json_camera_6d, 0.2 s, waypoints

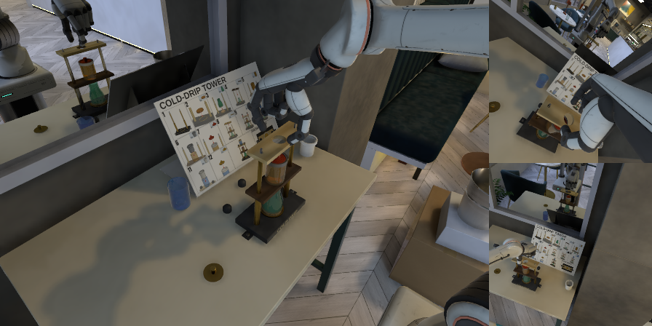R 74 -67 719, -1 78 63, -76 -42 50, 38, tips 20 26 166, 21 108 168, 9 63 100, -14 56 88, -30 55 80. Base. Camera 689, 2 -77 -64
{"arm": {"position": [0.074, -0.067, 0.719], "rotation": [-0.651, 0.467, -0.598, -0.759, -0.416, 0.501], "gripper": 0.038, "thumb": [0.020, 0.026, 0.166], "index": [0.021, 0.108, 0.168], "middle": [0.009, 0.063, 0.100], "ring": [-0.014, 0.056, 0.088], "little": [-0.030, 0.055, 0.080]}, "base": [0.000, 0.000, 0.000]}

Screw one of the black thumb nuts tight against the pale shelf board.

{"arm": {"position": [0.075, -0.069, 0.717], "rotation": [-0.651, 0.467, -0.599, -0.759, -0.415, 0.502], "gripper": 0.038, "thumb": [0.021, 0.025, 0.166], "index": [0.021, 0.108, 0.168], "middle": [0.009, 0.062, 0.105], "ring": [-0.014, 0.057, 0.093], "little": [-0.030, 0.055, 0.084]}, "base": [0.000, 0.000, 0.000]}
